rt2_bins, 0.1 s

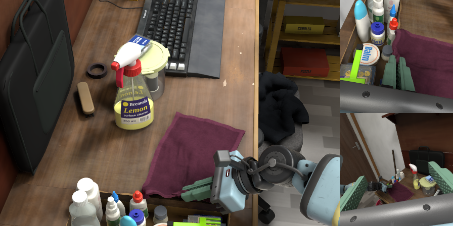R 409 -58 506, 16 98 -7, 99 -16 -3, 110. L 328 516 32, 68 43 -60, 52 -85 -2, 4. Camera -31 969 852, 47 -52 -71, -74 -67 0

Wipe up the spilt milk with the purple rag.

0 128 128 128 128 128 128 0 128 128 139 128 128 128 255
